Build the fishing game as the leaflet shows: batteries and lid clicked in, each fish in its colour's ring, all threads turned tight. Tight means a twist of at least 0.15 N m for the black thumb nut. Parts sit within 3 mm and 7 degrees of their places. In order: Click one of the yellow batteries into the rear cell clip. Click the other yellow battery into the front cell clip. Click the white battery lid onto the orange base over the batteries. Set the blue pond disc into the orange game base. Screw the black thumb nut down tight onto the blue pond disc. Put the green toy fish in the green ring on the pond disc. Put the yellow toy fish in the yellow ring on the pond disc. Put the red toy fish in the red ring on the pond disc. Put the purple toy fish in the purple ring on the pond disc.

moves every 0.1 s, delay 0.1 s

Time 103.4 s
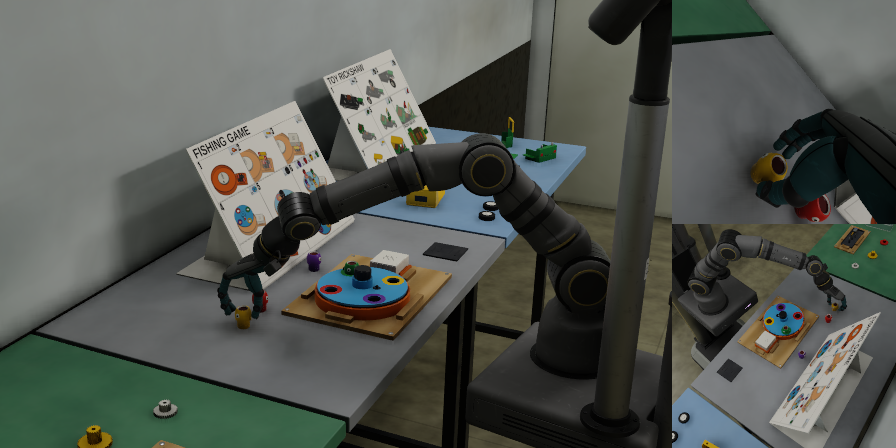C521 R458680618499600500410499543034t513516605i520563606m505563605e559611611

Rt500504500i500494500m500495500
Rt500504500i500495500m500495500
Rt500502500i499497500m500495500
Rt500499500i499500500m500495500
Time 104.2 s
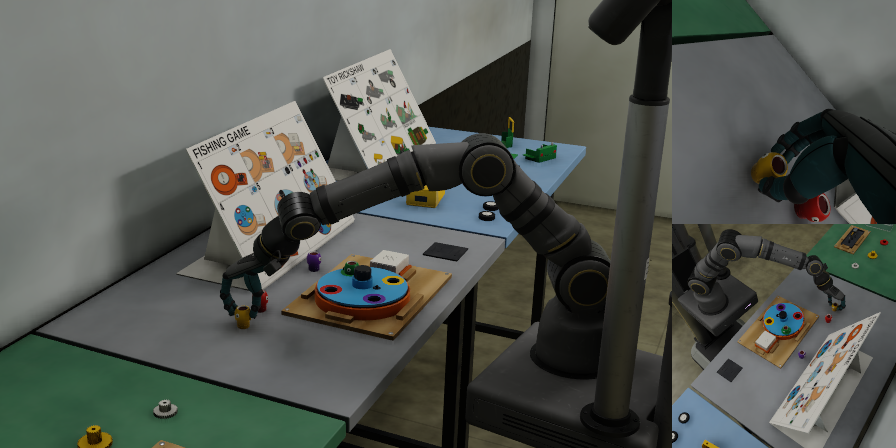C521 R458680618499600500410499543024t513520605i520556606m505556605e559611611

Rt500506499m500498499
Ri499496499
hold
hold
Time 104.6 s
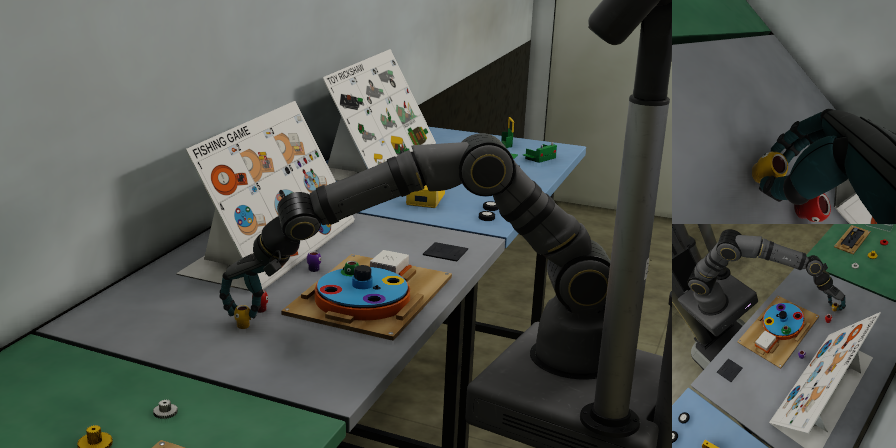C521 R458680618499600500410499543024t512520604i520556605m505556605e559611611

R501485501
R503469502t501507499
R510452505
R518446509500499500500m500497499
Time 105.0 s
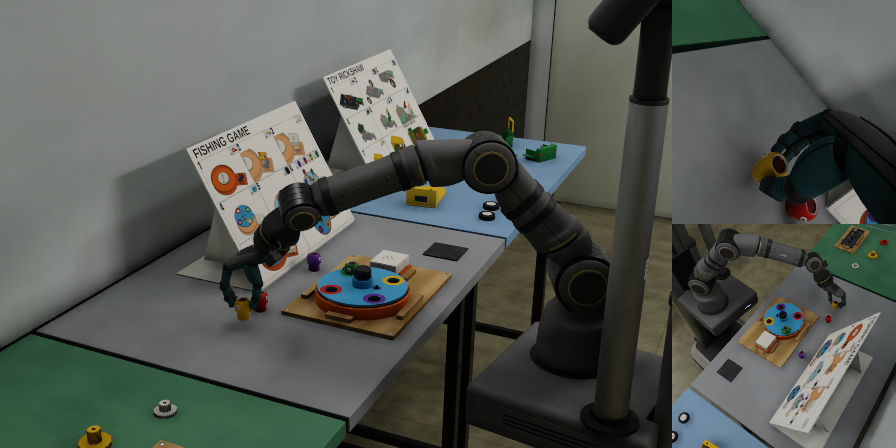C521 R459673618499600500410499543024t512520605i520556605m505556605e560610611

R532450514500498499500
R543459518500497499500i499495499
R553473522500496499500t501508498
R558484525500495500500
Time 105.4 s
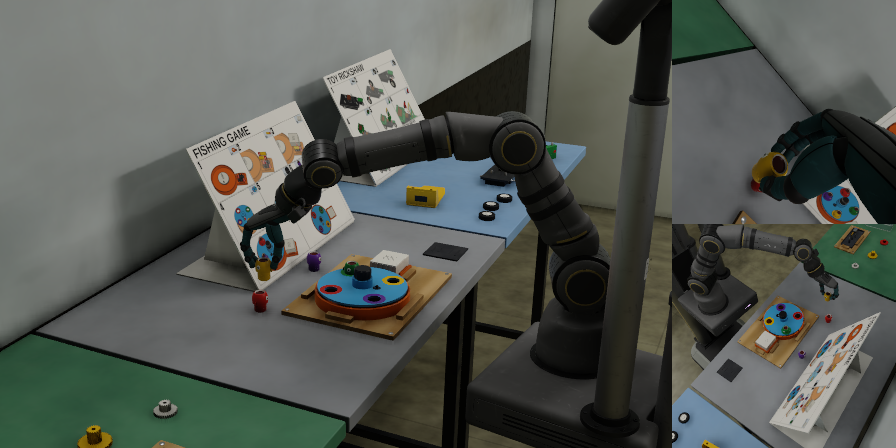C521 R470657623499600500409499541023t512520605i520556605m505556605e571603613

R560493526500495499500
R561497526500496499500
R561499526500496499500
R562501526500496499500
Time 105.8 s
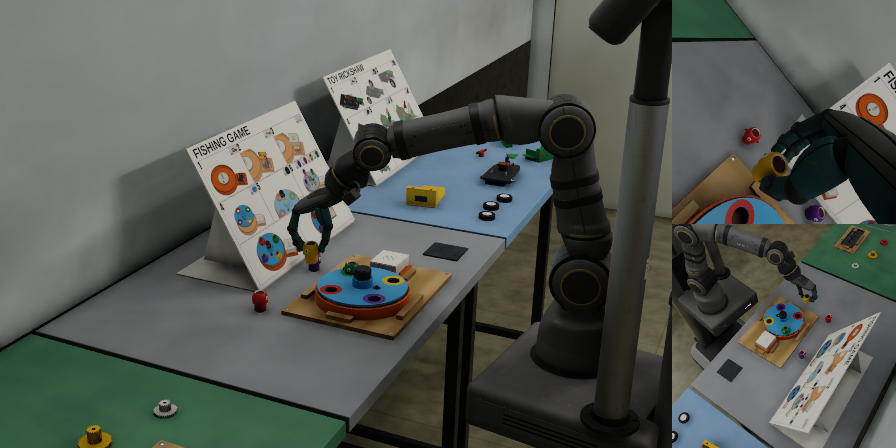C521 R491654631499600500407499536023t512521604i520556606m505556605e591596612

R561503527499496499500
R561507526499496499500
R558516525499496499500
R552525523500496499500
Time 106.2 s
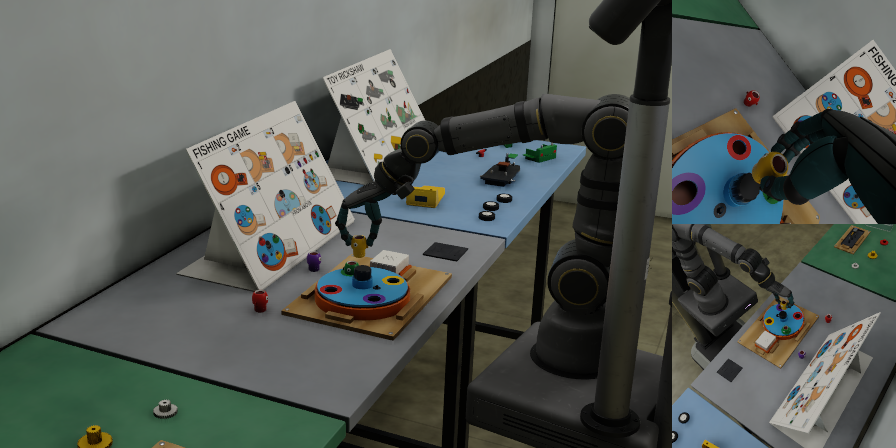C521 R513656639499600500405499531023t512521604i520556606m505556605e609595607

R538534517500497499500
R524536511
R511526505
R504513503
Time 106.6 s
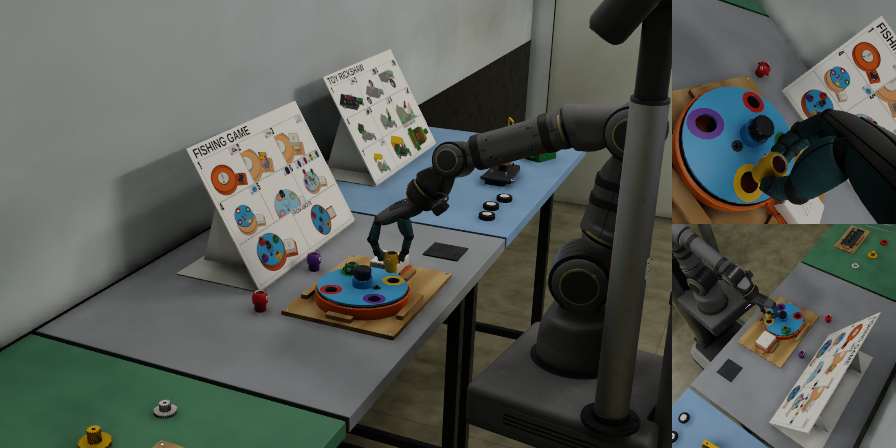C521 R525667645500600500404500527023t512521604i520556606m505556605e617596605

hold
hold
hold
R501505500499501502500
R502511500499502503500
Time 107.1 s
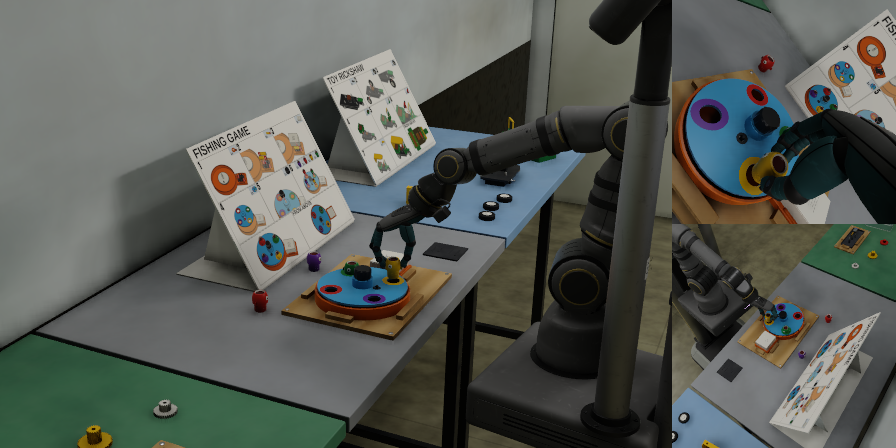C521 R526669645500600500404500528023t512521604i520556606m505556605e617596606

R502516501499502503500
R501517501
R500513501
hold
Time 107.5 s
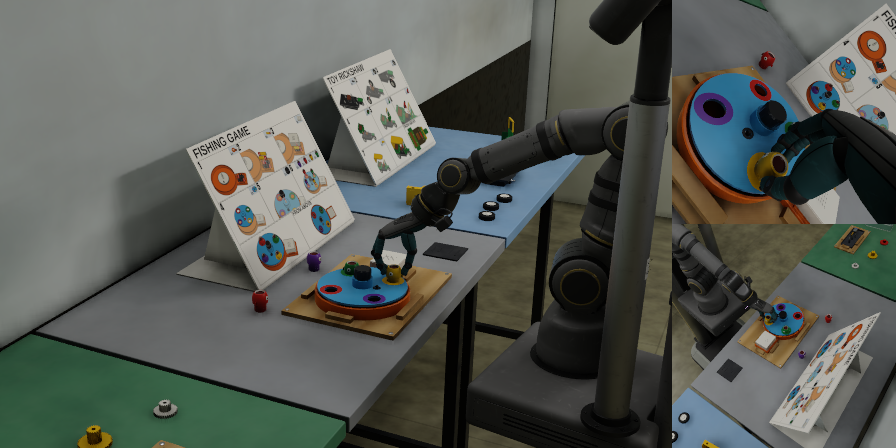C521 R527673645497600499404497529023t512521604i520556606m505556605e617596607

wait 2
Rt500504500i500498500m500499500
R500499501t500499500i500499500m500499500
Ri500501500m500501500
Rt500498500i500502500m500502500
Rt500498500i500503500m500503500
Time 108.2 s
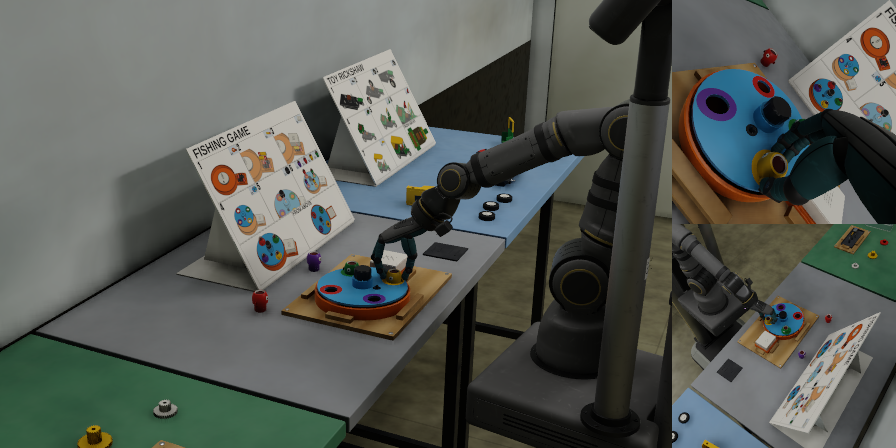C521 R527675645497600499405497530026t512519605i520558606m505557605e617596607

Rt500497500i500503500m500503500
Rt500493500i500508500m500508500
Rt501494500
R499497500
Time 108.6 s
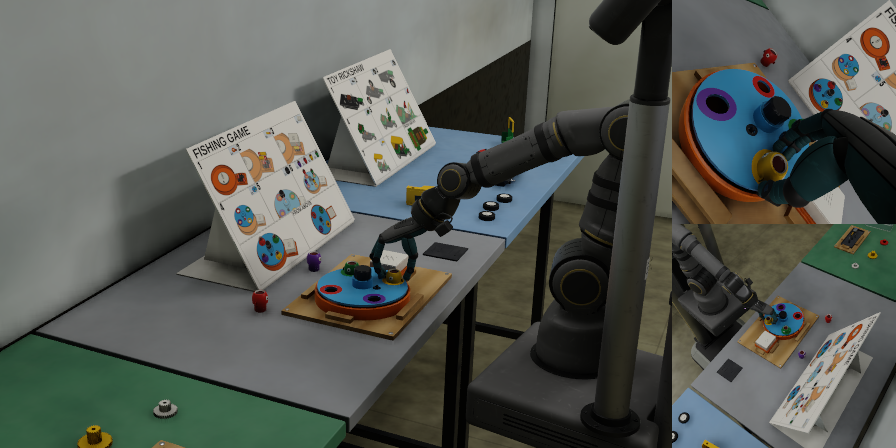C521 R527675645497600499405497530036t512514605i520564606m506563605e617596607

R499487500
R496476500500499500500
R483468498500496500500
R468468495500492499500
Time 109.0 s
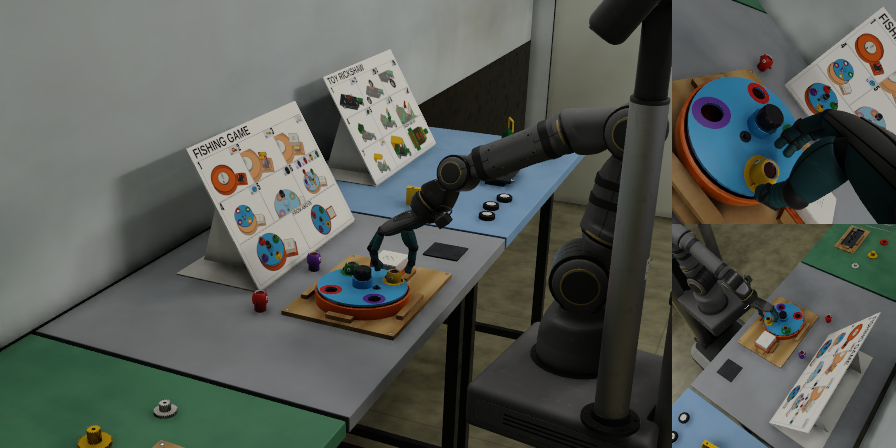C521 R526669645497600499404497529042t513512605i520567606m506566605e618596606

R453476491500488499500
R445485489500486499500
R440493489500485500500
R439497489500485500500
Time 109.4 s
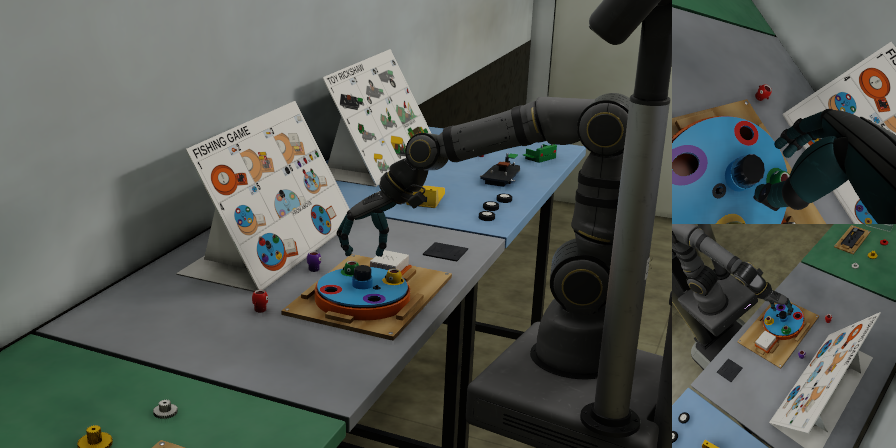C521 R510661642499600499401499515042t513512605i520567606m506566605e608594610

R439499489500484500500
R439501488501484500500
R439503488501484500500
R440507488500485501500
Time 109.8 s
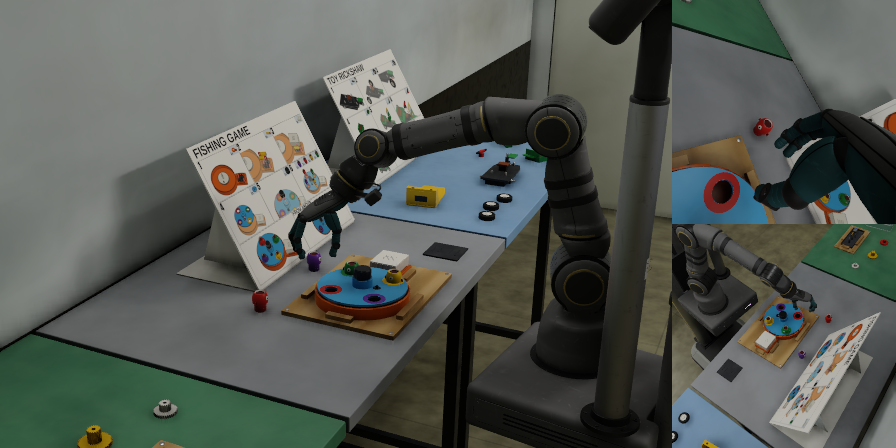C521 R488661638500600500400500496042t513512605i520567606m506566605e588596614

R443514490500486501500
R449522491500487501500
R462529493500490501500e461526506
R476530496500494501500
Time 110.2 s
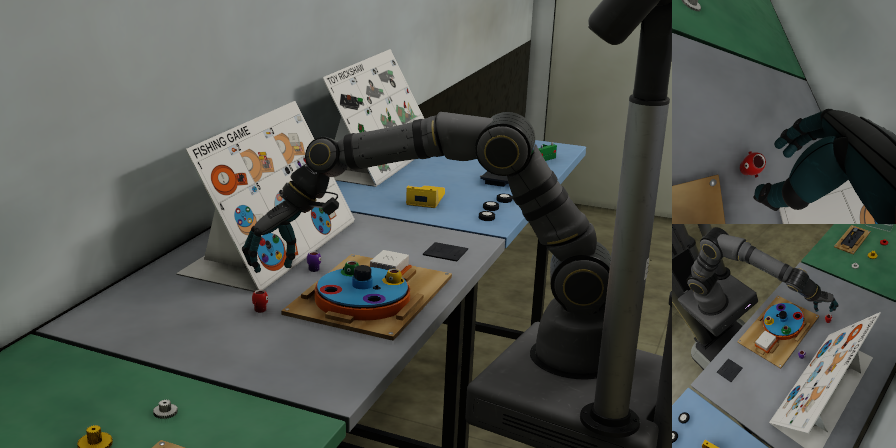C521 R469666634501600500402501479042t513512605i520567606m506566605e569605618

R489521499
hold
hold
hold
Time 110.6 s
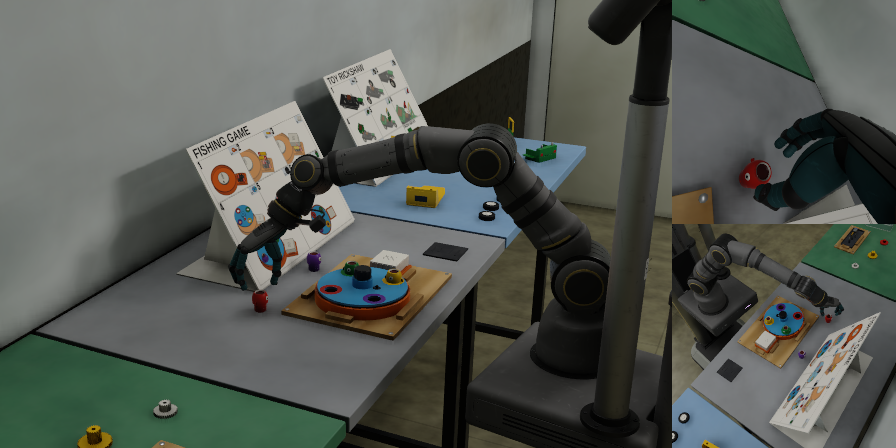C521 R465673634500600500403500476042t513512605i520567606m506566605e562610619

R501501501
R501507500
R501513500
R501517500
R501516500500499500500
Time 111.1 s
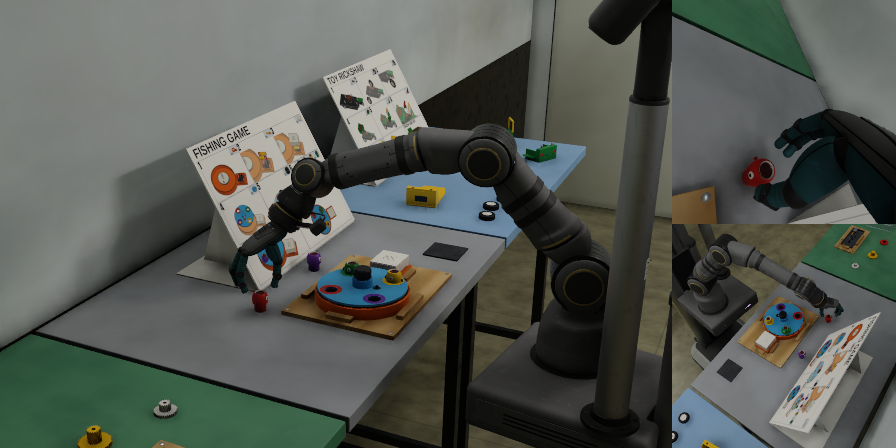C521 R465675633500600500403500476042t513512605i520567606m506566605e562610619

R501511501
R501505501
hold
hold
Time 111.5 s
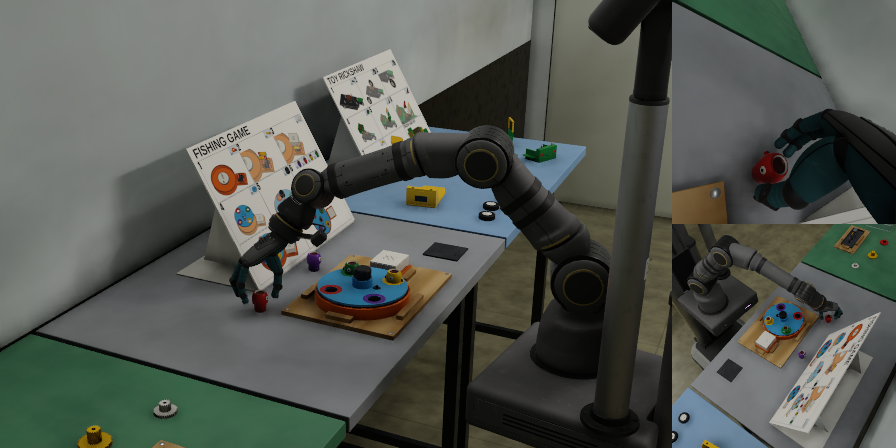C521 R465680633500600500403500475042t513512605i520567606m506566605e561611620

hold
hold
hold
R500499500
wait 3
Rt500506500i500493499m500495500
hold
Rm500495500
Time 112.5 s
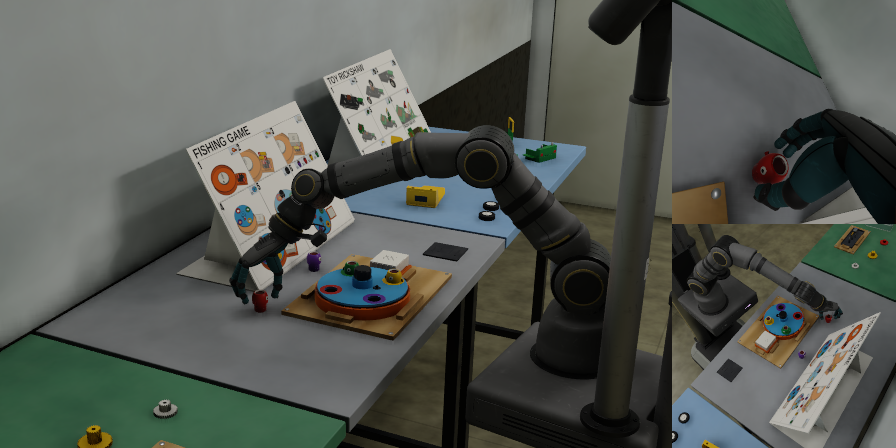C521 R465680633500600500403500475040t513513605i520565606m506565605e561611620

Rt500504500i500495500m500495500
Rt500504500m500495500
Rt500504500i500496500m500495500
Rt500505500i500495500m500495500
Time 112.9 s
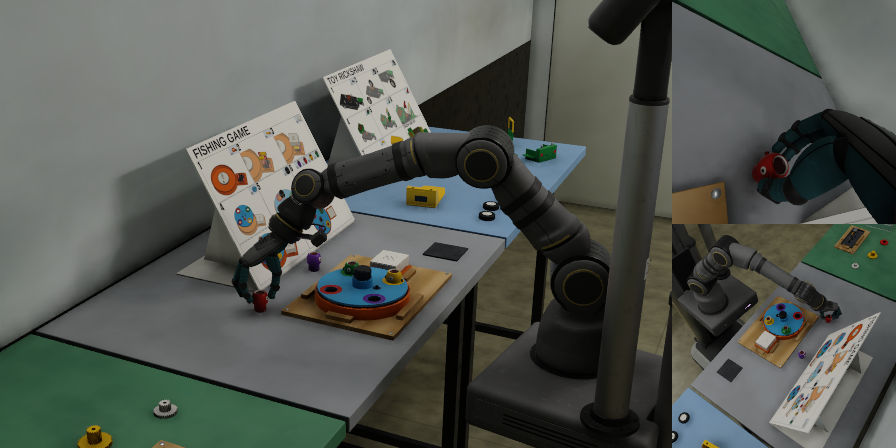C521 R465680633500600500403500475027t513519605i520558605m505558605e561611620

Rt499500500i500497500m500499500
Rt500505499i499499500m500498499
Rt500508498i499499499m500497498
Rt501509498
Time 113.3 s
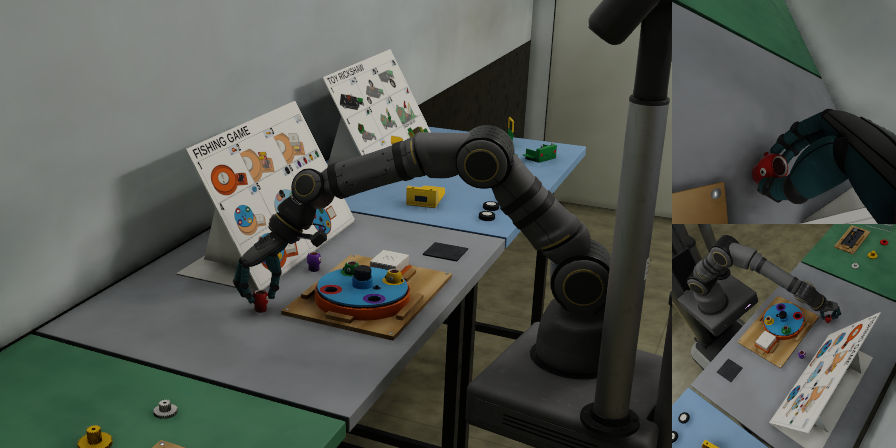C521 R465680633500600500403500475025t513519605i521556606m506557606e561611620

Rt501509498i499496499m500496499
hold
Rt501507499m500495499
hold
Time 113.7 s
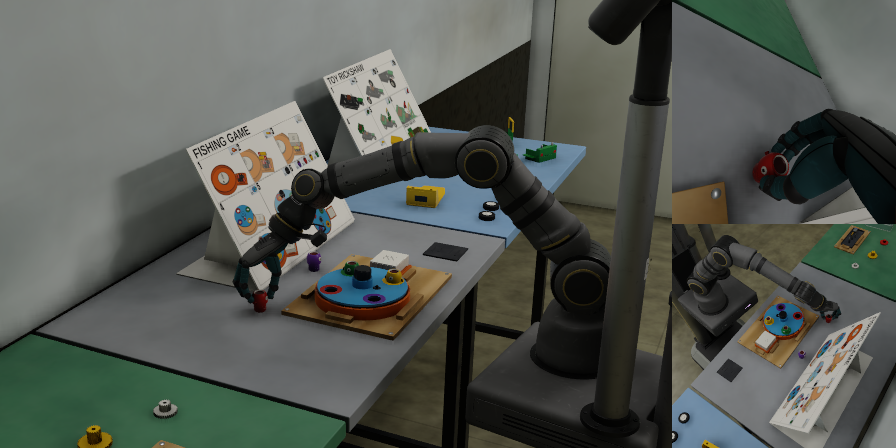C521 R465680633500600500403500475023t513521604i520556605m506557605e561611620

hold
R502486501500499500500
R504473501500495500500
R511463502500486500500
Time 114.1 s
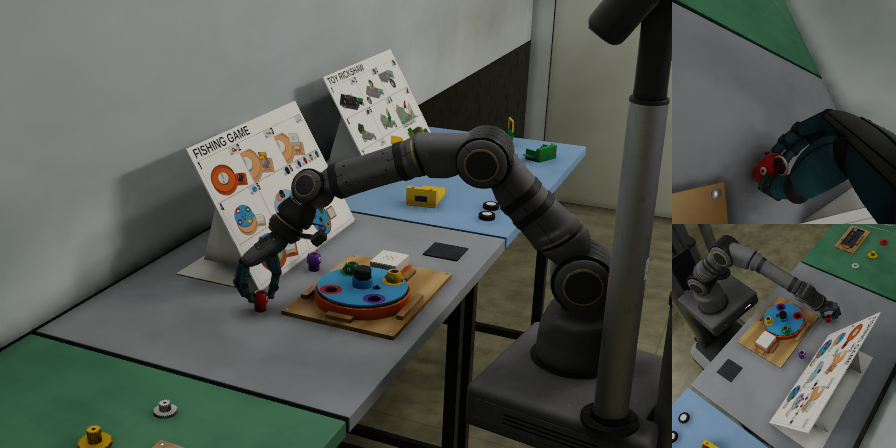C521 R465679633500600500403500475024t513520605i520556605m506556605e561611620

R519464502500475500500
R525471503500467500500
R528480503500463500500
R528489503499462500500
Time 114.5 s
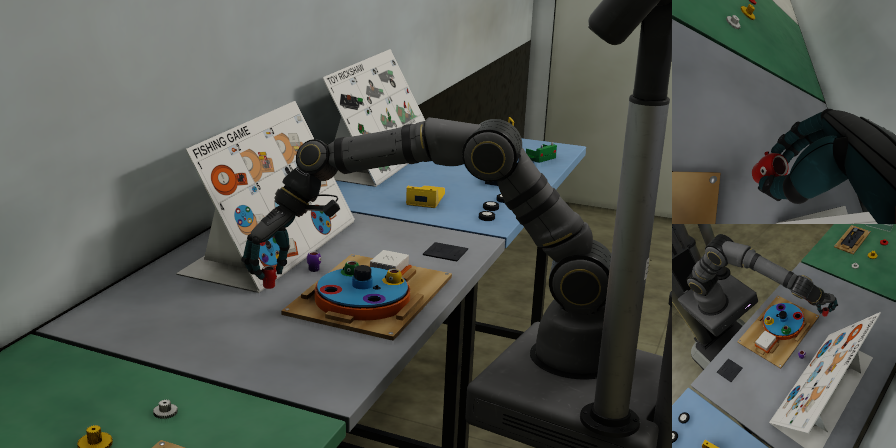C521 R470667634500600501412500452024t513520605i520556605m506556605e565609623

R528494503499462499500
R528497503499462499500
R529499503500462499500
R529501503500462500500t500508498i500497499
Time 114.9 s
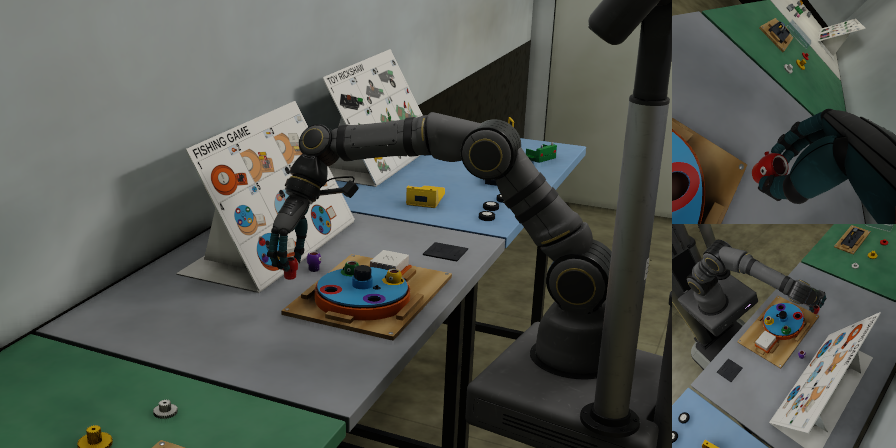C521 R480664634500600500442500418024t513520605i520556605m506556605e565610628

R529503503500463500500
R528505503499463499500
R527506503499464499500
R523510502500468499500
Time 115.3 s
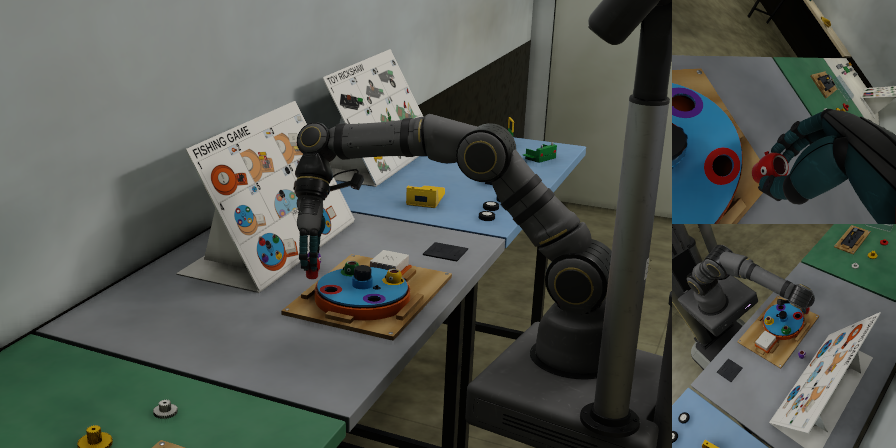C521 R491664635499600500489500401023t513520604i520556605m506556605e563614632

R518513501500475499500
R511511501500485499500
R506506501
hold
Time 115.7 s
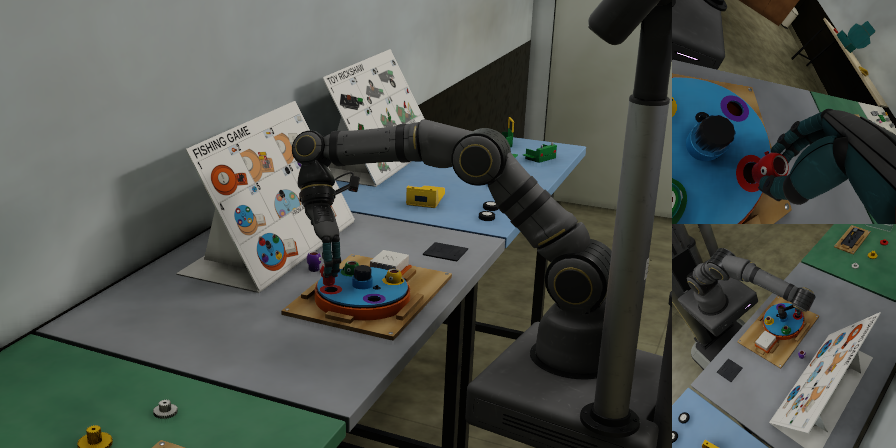C521 R497668635500600500516500401023t513520604i520556605m506556605e562615632

hold
hold
R501505500500499501500
R502511500500498502500
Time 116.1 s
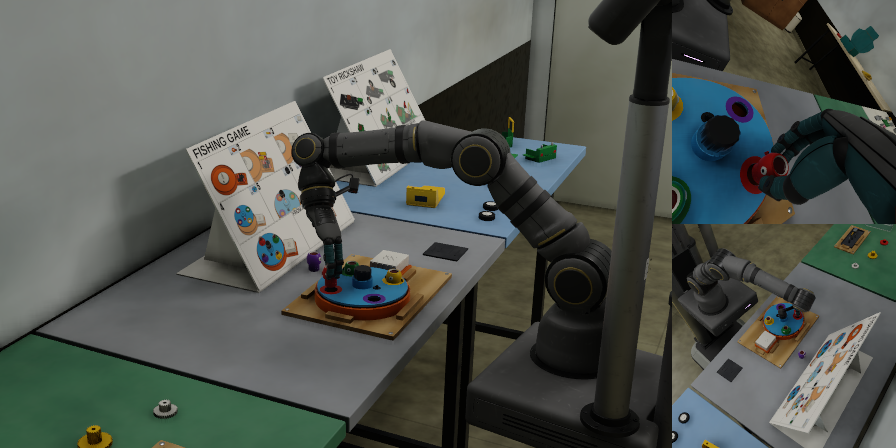C521 R497669636500600500518500402023t513520604i520556605m506556605e562615632

R502516501
R501516501e498501498
R501512501
hold
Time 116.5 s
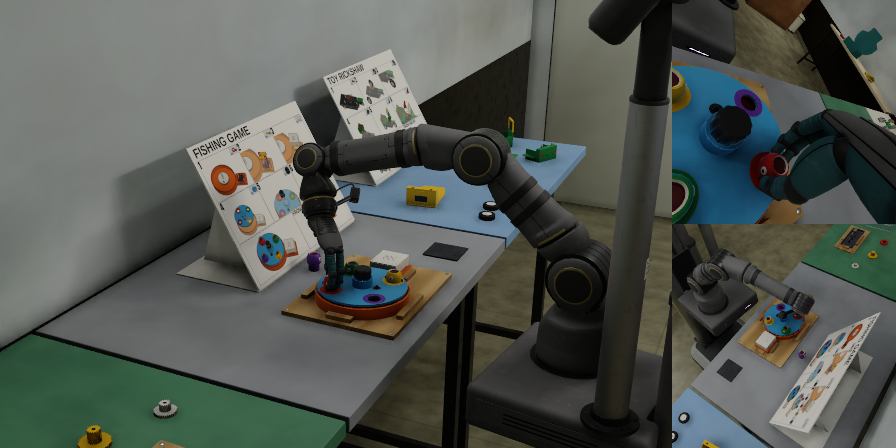C521 R498674636499600500519500402023t513520604i520556605m506556605e562615632

hold
hold
R500499501t500506499i500498500m499497499
Rt500502500i500499500m500499500
Rt500499500i500501500m500501500
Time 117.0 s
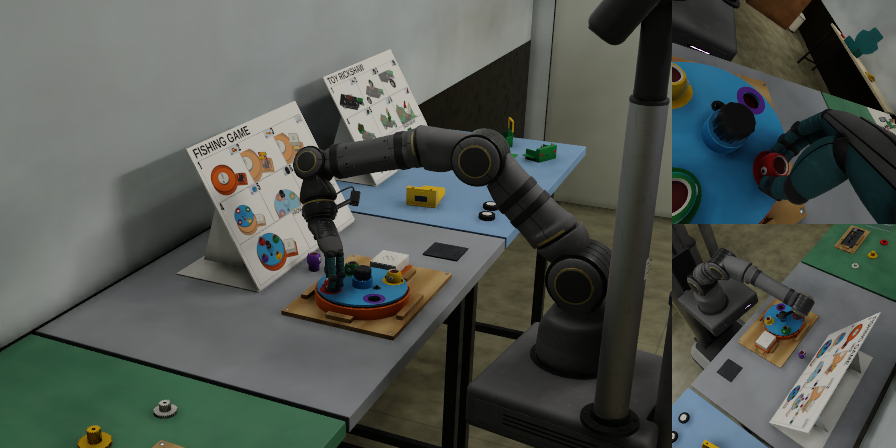C521 R498675636499600500519500402024t513520604i520556605m506556605e562615632

R500499500t500499500i500501500
Rt500498500i500502500m500502500
Rt500497500i500503500m500502500
Rt500495500i500506500m500507500
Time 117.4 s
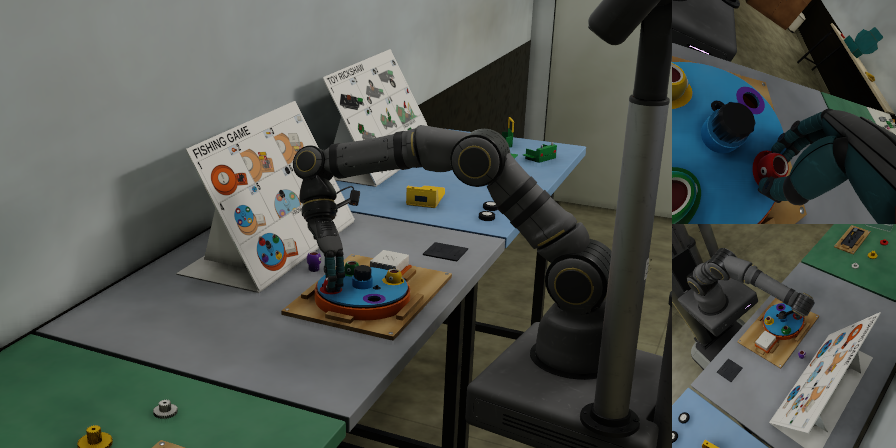C521 R498674636499600500519500402027t513518605i520558605m506558606e561615632

Rt500494500i500507500m500508500
R501497501i500506500
R501486501
R500476505499504500500
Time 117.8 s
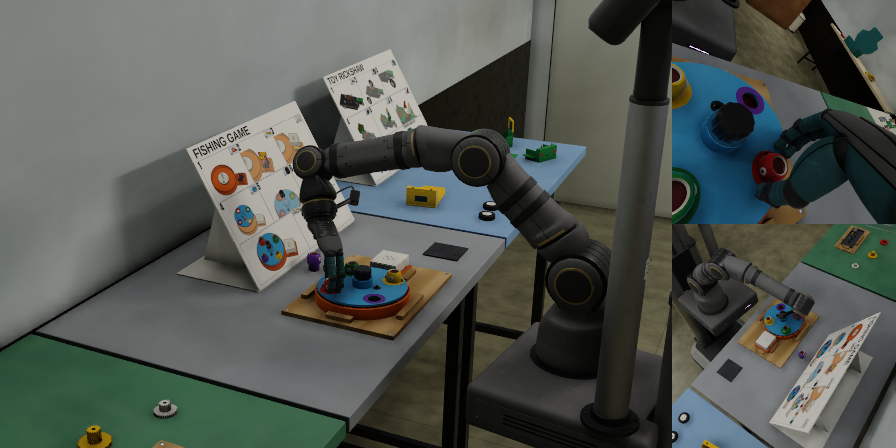C521 R498674635499600500519500402040t512513605i520565605m506566606e562615632

R496472517500513500500
R494475531500524500500
R492482541500532500500
R491489545500535500500
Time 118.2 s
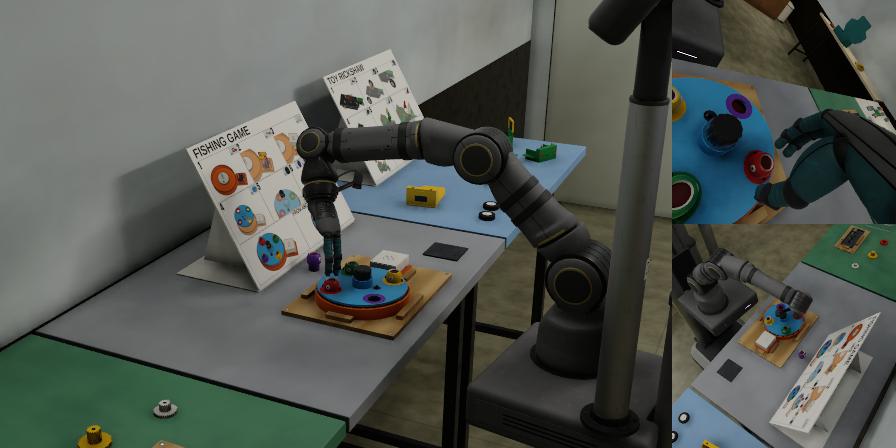C521 R497666640499600500506500400042t512512605i520566605m506567606e563614633

R490495546500536500500
R490498547500536500500
R490501547500536500500
R491504547499536500500
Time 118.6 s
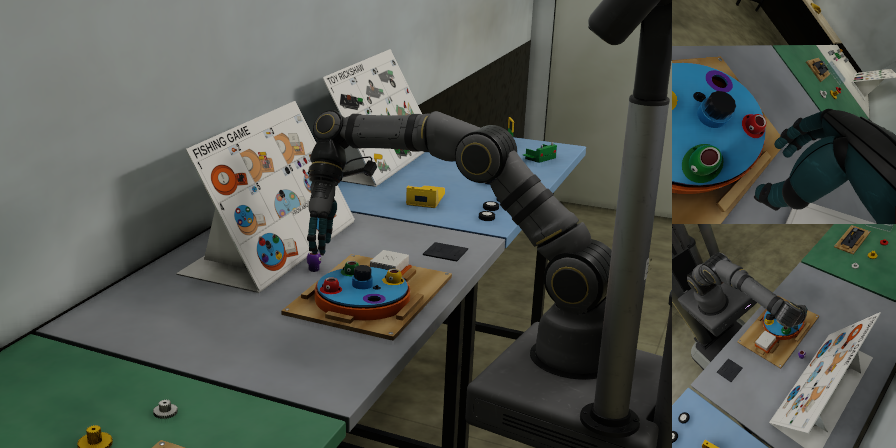C521 R493663656499600501464500407042t512512605i520566605m506567606e565615638

R491509546499536500500
R491515543500534500500
R493522534500527500500
R495525523501518500500
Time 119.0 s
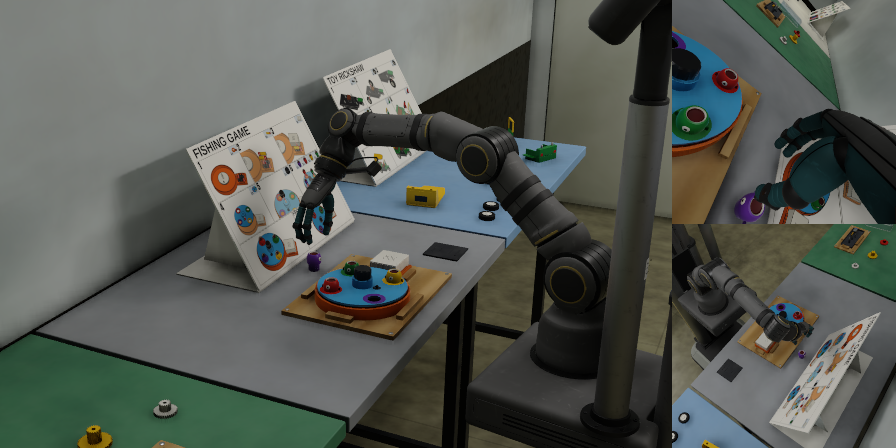C521 R490666672500600500428500431042t512512605i520566605m506567606e566617642

R498519512501510500500
hold
hold
hold
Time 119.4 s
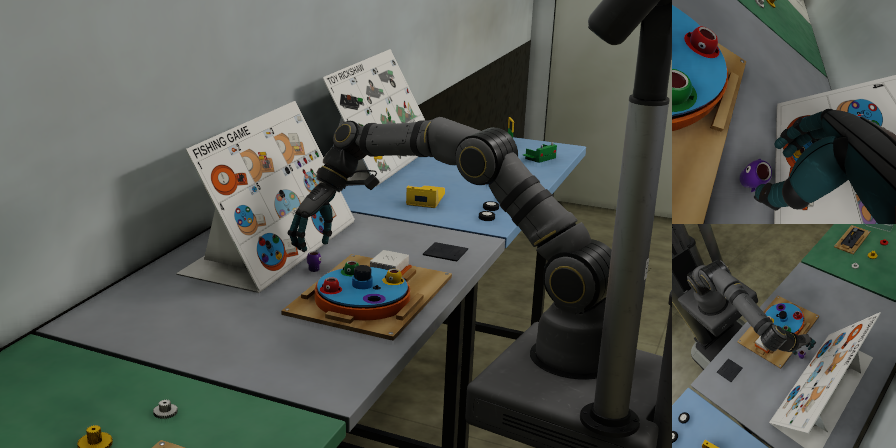C521 R489673678500600500417500444042t512512605i520566605m506567606e566618643

hold
hold
R500507500499499501500
R500514500
R500519500
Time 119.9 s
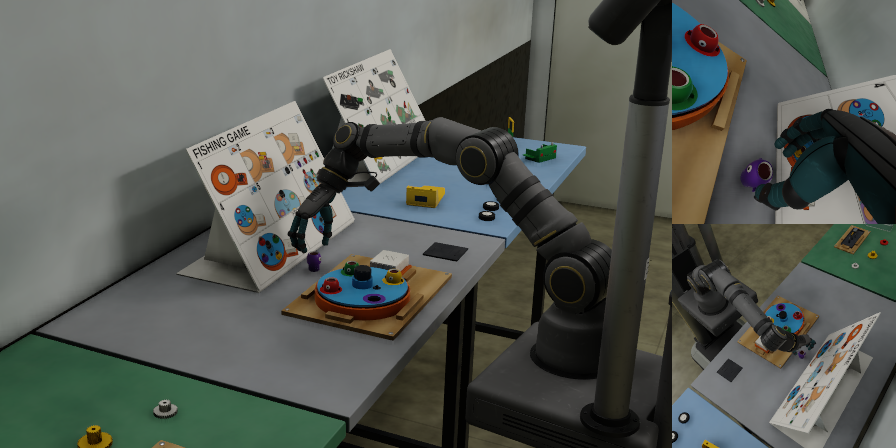C521 R489674678500600500417500444042t512512605i520566605m506567606e566618643

R500517500
R500511501
hold
hold
